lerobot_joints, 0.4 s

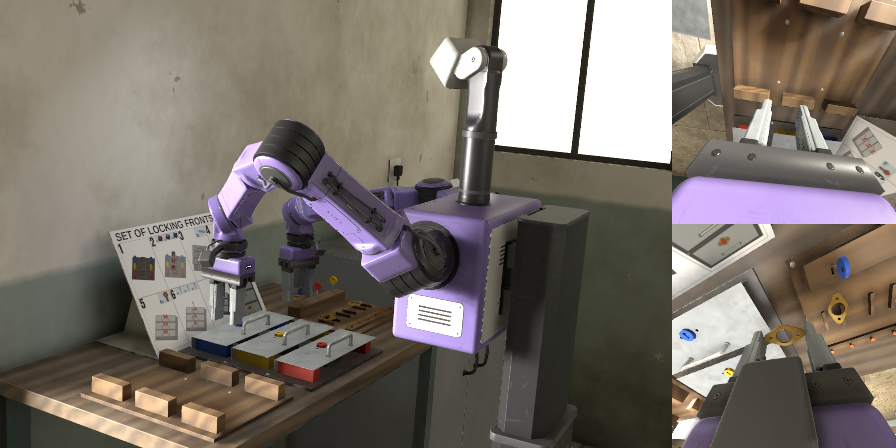R joints 93 43 80 87 -57 -99 90, 560 -211 86, -1 0 -100, -27 -96 0, 56. L joints 149 41 26 116 -36 -72 -30, 450 240 158, 0 0 -100, 100 -5 0, 36. Torso joints 742. Base. Camera -502 1572 667, 47 -86 -19, -87 -48 6
{"right_j1.pos": 93.0, "right_j2.pos": 42.7, "right_j3.pos": 80.4, "right_j4.pos": 87.4, "right_j5.pos": -56.6, "right_j6.pos": -99.5, "right_j7.pos": 90.3, "right_grip.pos": 60, "left_j1.pos": 149.3, "left_j2.pos": 40.6, "left_j3.pos": 26.3, "left_j4.pos": 116.4, "left_j5.pos": -36.1, "left_j6.pos": -72.1, "left_j7.pos": -30.2, "left_grip.pos": 38, "t1.pos": 741.8, "forward.pos": 0.0, "left.pos": 0.0, "turn_left.pos": 0.0}

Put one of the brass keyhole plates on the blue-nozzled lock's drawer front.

{"right_j1.pos": 92.3, "right_j2.pos": 17.7, "right_j3.pos": 82.6, "right_j4.pos": 65.5, "right_j5.pos": -53.8, "right_j6.pos": -101.6, "right_j7.pos": 85.1, "right_grip.pos": 50, "left_j1.pos": 149.1, "left_j2.pos": 40.6, "left_j3.pos": 26.3, "left_j4.pos": 116.4, "left_j5.pos": -36.2, "left_j6.pos": -71.9, "left_j7.pos": -30.3, "left_grip.pos": 38, "t1.pos": 743.1, "forward.pos": 0.0, "left.pos": 0.0, "turn_left.pos": 0.0}
